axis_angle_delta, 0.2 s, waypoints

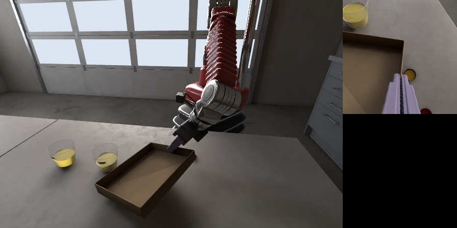R 574 334 787, 19 -53 -83, -94 -33 -1, 2. Camera 865 745 1180, -51 -73 -45, -81 58 -1

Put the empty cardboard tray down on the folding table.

position: -1.1 1.3 1.0; rotation: -0.37 -0.19 0.91 7.7; gripper: 0.0
